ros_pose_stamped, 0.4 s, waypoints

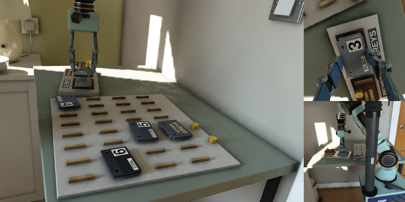R 442 259 84, 0 1 -100, -96 29 1, 55. Base. Camera 195 -588 319, 50 78 -37, 86 -50 11
pose: {position: {x: 0.4425, y: 0.2593, z: 0.0843}, orientation: {x: -0.596, y: 0.803, z: 0.006, w: 0.002}}
gripper: {position: 0.0548}
base: {forward: 0.0000, left: 0.0000, turn_left: 0.000}

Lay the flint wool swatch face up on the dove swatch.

pose: {position: {x: 0.4424, y: 0.2593, z: 0.0806}, orientation: {x: -0.597, y: 0.802, z: 0.003, w: -0.003}}
gripper: {position: 0.0491}
